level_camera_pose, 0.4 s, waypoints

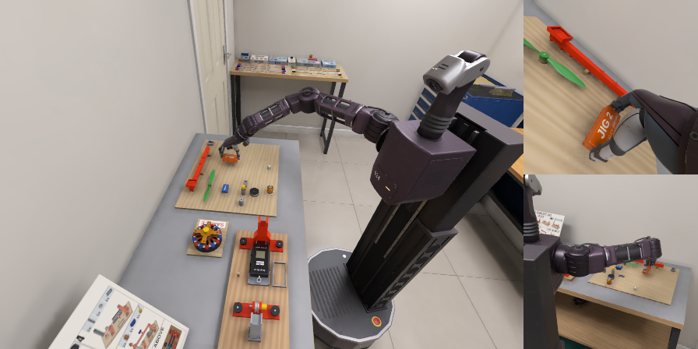R -120 709 921, 0 100 0, -99 0 15, 67, tips 13 0 105, 20 80 107, 5 79 105, -8 34 48, -18 34 43. Base. Camera 1614, 3 66 75, 100 -4 0
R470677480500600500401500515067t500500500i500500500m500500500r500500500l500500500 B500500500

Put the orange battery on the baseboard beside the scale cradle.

R477673485500600500406500534053t500520500i500494501m500486499r500500499
